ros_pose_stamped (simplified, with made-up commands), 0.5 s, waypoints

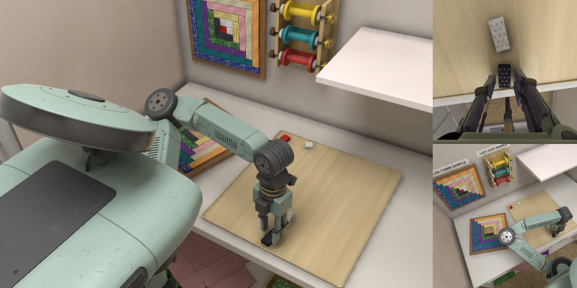R 462 -184 47, 0 0 -100, -17 -99 0, 35. Base. Camera -198 -526 939, 62 47 -63, 56 -82 -6
pose: {position: {x: 0.4618, y: -0.1840, z: 0.0467}, orientation: {x: -0.996, y: 0.087, z: -0.001, w: 0.001}}
gripper: {position: 0.0348}
base: {forward: 0.0000, left: 0.0000, turn_left: 0.000}

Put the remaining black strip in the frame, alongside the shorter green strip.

pose: {position: {x: 0.4618, y: -0.1839, z: 0.0320}, orientation: {x: -0.997, y: 0.083, z: -0.001, w: 0.001}}
